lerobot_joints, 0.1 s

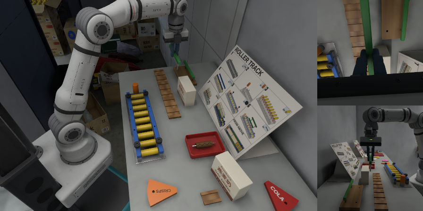R joints 16 26 72 1 82 118, 619 -157 197, 1 1 -100, 72 -70 0, 11. Torso joints 360. Base. Camera -152 -588 683, 60 41 -69, 56 -83 -1
{"j1.pos": 16.0, "j2.pos": 25.8, "j3.pos": 72.1, "j4.pos": 0.8, "j5.pos": 82.0, "j6.pos": 118.2, "grip.pos": 10, "t1.pos": 359.8, "forward.pos": 0.0, "left.pos": 0.0, "turn_left.pos": 0.0}

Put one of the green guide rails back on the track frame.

{"j1.pos": 17.6, "j2.pos": 17.8, "j3.pos": 83.6, "j4.pos": 0.7, "j5.pos": 78.8, "j6.pos": 116.6, "grip.pos": 0, "t1.pos": 359.8, "forward.pos": 0.1, "left.pos": -0.1, "turn_left.pos": 0.0}
